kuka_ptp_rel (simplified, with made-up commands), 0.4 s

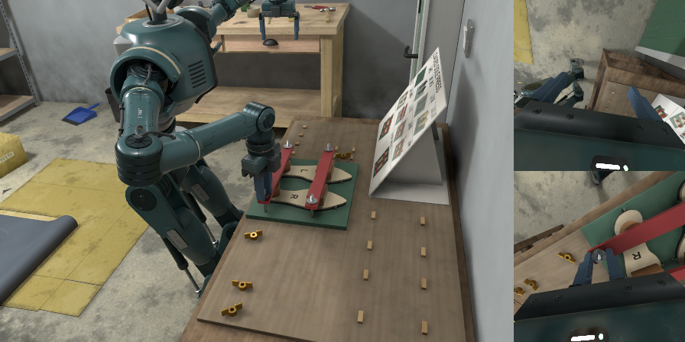R joints 69 75 -79 130 -100 87 -103, 332 -292 89, -1 0 -100, 39 92 0, 24. L joints 97 89 -68 120 -74 115 118, 306 401 287, 0 1 -100, 99 -12 -1, 110. Torso joints 427. Base. Camera 507 -1203 730, -17 83 -53, 99 15 -8

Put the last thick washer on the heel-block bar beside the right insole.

R: PTP_REL {A1 -0.50, A2 -0.22, A3 -0.26, A4 -0.32, A5 -0.56, A6 -0.47, A7 -0.05}
R: GRIP(13.6)
L: PTP_REL {A1 -0.01, A2 -0.13, A3 -0.01, A4 -0.08, A5 -0.03, A6 0.03, A7 0.05}
